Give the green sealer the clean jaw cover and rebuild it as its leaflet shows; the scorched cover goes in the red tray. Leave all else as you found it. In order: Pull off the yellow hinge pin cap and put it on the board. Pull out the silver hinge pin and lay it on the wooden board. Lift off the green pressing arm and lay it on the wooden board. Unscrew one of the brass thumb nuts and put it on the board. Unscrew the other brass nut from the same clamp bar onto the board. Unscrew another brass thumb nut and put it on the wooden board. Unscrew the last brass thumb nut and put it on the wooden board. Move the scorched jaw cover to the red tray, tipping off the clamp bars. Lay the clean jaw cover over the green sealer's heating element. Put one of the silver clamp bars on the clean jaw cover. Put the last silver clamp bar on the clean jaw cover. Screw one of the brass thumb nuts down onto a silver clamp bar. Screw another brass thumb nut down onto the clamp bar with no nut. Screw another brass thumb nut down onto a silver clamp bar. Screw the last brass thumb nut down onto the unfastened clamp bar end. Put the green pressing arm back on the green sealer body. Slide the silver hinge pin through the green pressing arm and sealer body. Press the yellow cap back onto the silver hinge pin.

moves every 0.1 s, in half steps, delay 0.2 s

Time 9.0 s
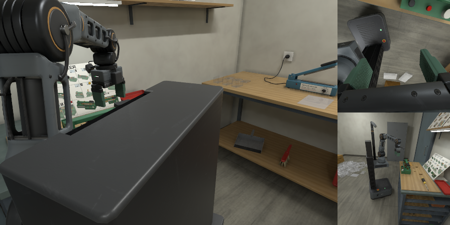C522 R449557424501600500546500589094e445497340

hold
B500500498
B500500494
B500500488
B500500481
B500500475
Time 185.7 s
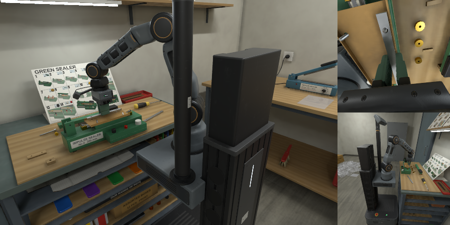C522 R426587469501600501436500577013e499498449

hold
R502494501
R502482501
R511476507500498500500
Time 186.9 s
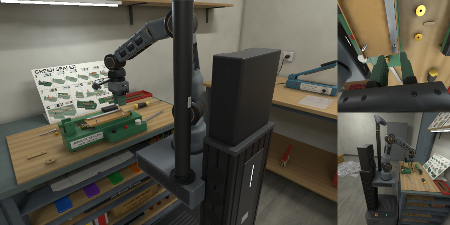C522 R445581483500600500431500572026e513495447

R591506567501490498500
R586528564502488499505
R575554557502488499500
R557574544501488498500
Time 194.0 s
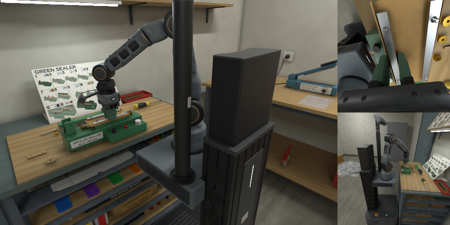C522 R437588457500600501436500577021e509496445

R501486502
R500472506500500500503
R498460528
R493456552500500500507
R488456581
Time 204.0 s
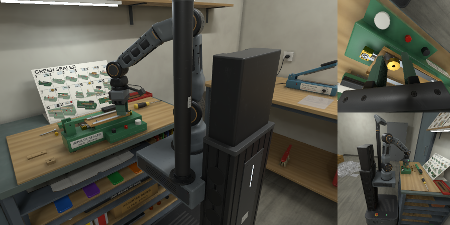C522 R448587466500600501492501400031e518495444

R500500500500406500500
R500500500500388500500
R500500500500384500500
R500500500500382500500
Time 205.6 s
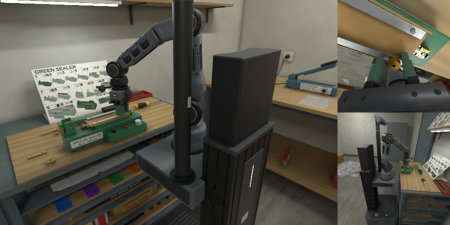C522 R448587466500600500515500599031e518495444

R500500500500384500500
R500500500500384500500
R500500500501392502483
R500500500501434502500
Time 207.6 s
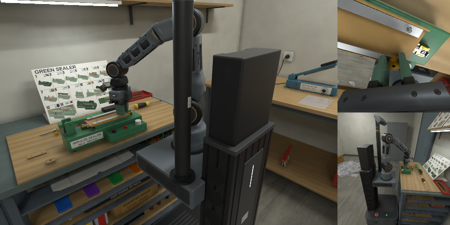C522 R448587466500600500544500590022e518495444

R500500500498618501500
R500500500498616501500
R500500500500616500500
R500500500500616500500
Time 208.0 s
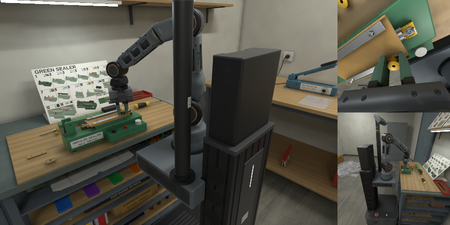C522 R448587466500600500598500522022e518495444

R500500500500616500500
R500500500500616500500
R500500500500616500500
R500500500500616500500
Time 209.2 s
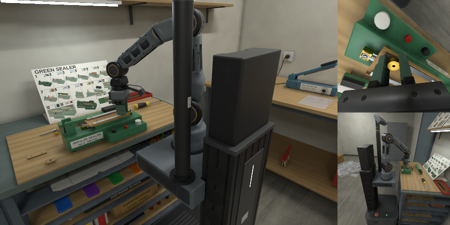C522 R448587466500600501492501400022e518495444

hold
hold
R500500500500450500500
R500500500500400500500
R500500500500386500500
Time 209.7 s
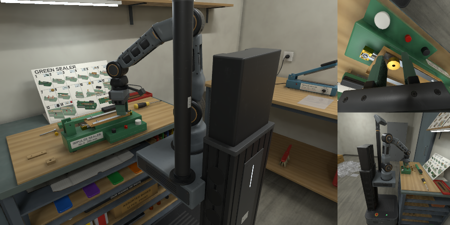C522 R448586466500600501498501400031e518495444

R500500500500384500500
R500500500500382500500
R500500500500384500500
R500500500500384500500
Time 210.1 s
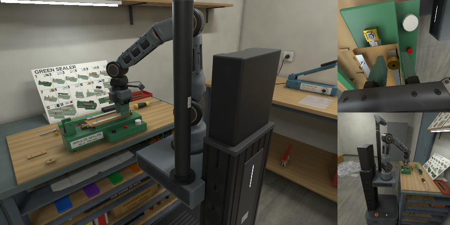C522 R448586466500600500576500435031e518495444

R500500500500384500500
R500500500500384500500
R500500500500384500500
R500500500500384500500
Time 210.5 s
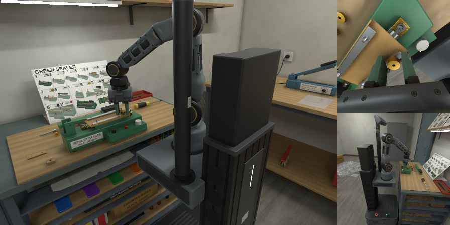C522 R448586466500600500598500518031e518495444

R500500500500384500500
R500500500500382500500
R500500500500382500500
R501500502500384500500
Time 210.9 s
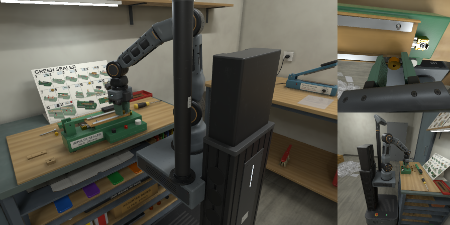C522 R448586466500600500547500588031e518495444

R501500502500384500500
R500500500500384500500
R500500500501392502483
R500500500501434502500
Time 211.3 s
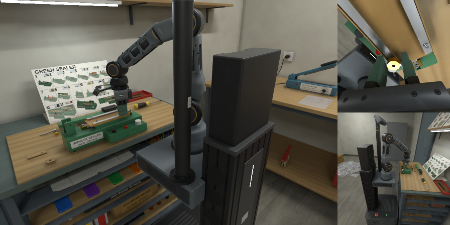C522 R448587466501600500460500592031e518495444

R502500499502478499500
hold
R500500500500500500500
hold
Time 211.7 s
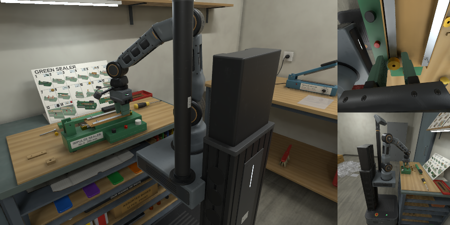C522 R448587466501600501427500568028e518495444

hold
hold
R500500500500508500500
R500500500500550500490
R500500500500594500500
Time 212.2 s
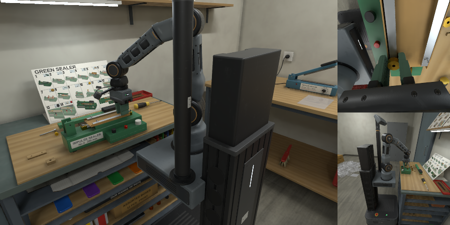C522 R448587466500600501427500569021e518495444

R500500500500612500500
R500500500498616501500
R500500500498618501500
R500500500500616500500
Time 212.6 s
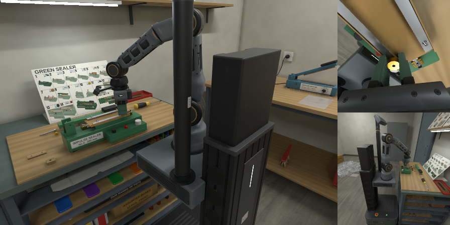C522 R448587466500600501489500599021e518495444

R500500500500616500500
R500500500500616500500
R500500500500616500500
R500500500498616501500
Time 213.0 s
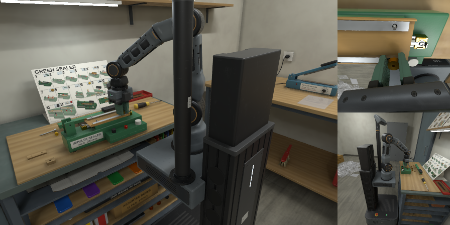C522 R448587466500600500563500578021e518495444

R500500500498618501500
R500500500500618500500
R500500500500616500500
R500500500500616500500
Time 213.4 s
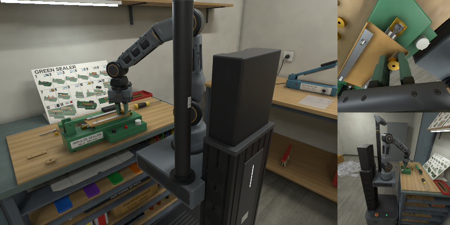C522 R448587466500600500599500488021e518495444

R500498500500616500500
R500498500500616500500
R500498500500616500500
R500498500500608500514
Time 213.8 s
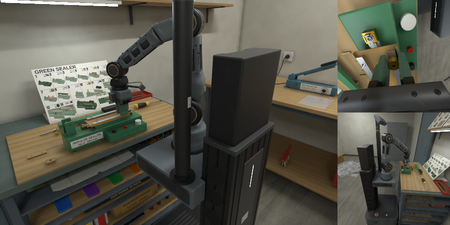C522 R448587466500600501553500415021e518495444

R500498500500568500510
hold
hold
R500500500500492500500
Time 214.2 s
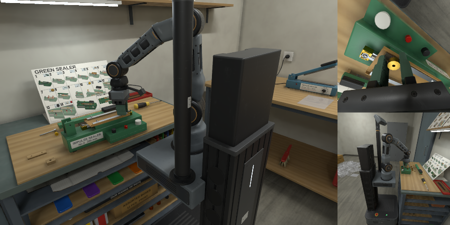C522 R448587466500600501492501400028e518495444

R500500500500450500500
R500500500500406500500
R500500500500386500500
R500500500500384500500
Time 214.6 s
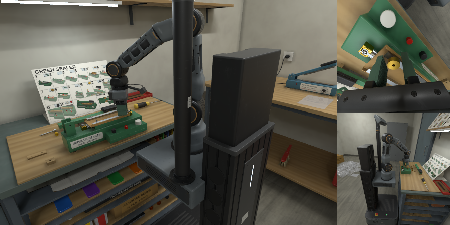C522 R448586466500600501519501402031e518495444

R500500500500384500500
R500500500500384500500
R500500500500382500500
R500500500500382500500
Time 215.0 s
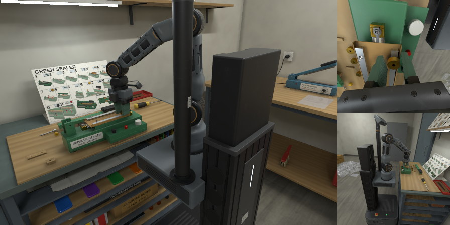C522 R448586466500600501588500453031e518495444

R500500500500384500500
R500500500500384500500
R500500500500384500500
R500500500500384500500
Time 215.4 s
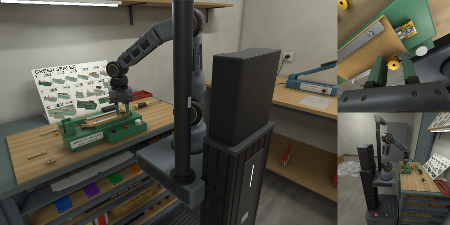C522 R448586466500600500592500540031e518495444

R500500500500384500500
R501500502500384500500
R501500502500384500500
R500500500502384499500
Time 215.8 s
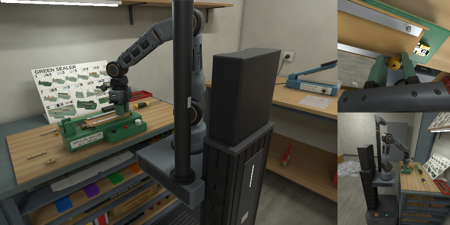C522 R448587466500600500526500597031e518495444

R500500500502382499500
R500500500500382500500
R500500500500384500500
R500500500500384500500
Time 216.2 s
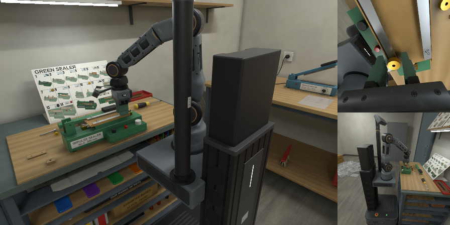C522 R448587466501600501440500580031e518495444

R500500500500384500500
R500500500500384500500
R500500500500384500500
R502500499500384500500
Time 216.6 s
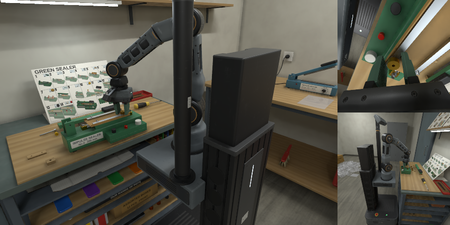C522 R448587466501600500400501504031e518495444

R500500500500384500500
R500500500500392500482
R500500500500432500500
hold
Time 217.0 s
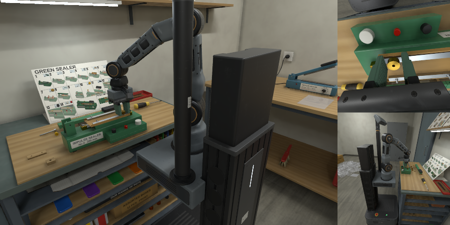C522 R448587466501600501434501425031e518495444

hold
hold
hold
hold
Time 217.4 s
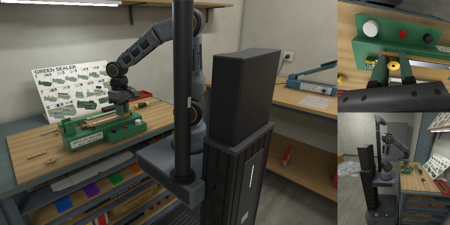C522 R448587466501600501450501413023e518495444

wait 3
R500500500500550500500
R500500500500600500500
R500500500500614500500
R500500500500614500500
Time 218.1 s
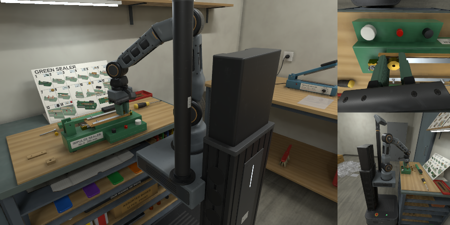C522 R448587466501600501429501430022e518495444

R500500500500616500500
R500500500500618500500
R500500500500616500500
R500500500500616500500
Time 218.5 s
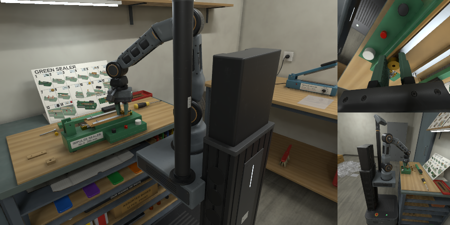C522 R448587466501600500401501511022e518495444

R500498500500616500500
R500498500500616500500
R500498500500616500500
R500498500500616500500
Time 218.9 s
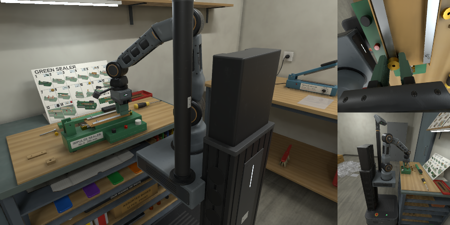C522 R448587466501600500437500578022e518495444

R500498500500618500500
R500498500500618500500
R500498500500616500500
R500498500500616500500
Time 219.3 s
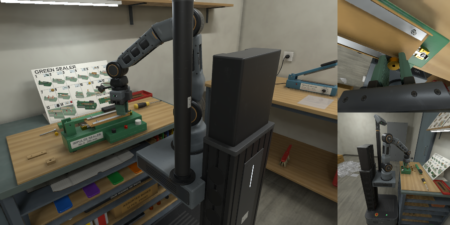C522 R448587466500600500522500597022e518495444

R500498500500616500500
R500498500500616500500
R500498500500616500500
R500498500500616500500
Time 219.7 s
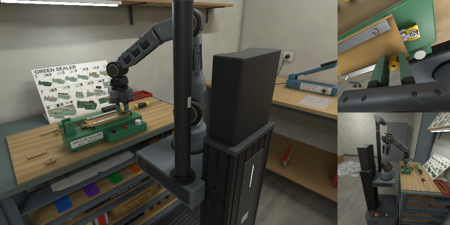C522 R448587466500600500594500533022e518495444

R500498500500616500500
R500498500500616500500
R500498500500618500500
R500498500498618501500
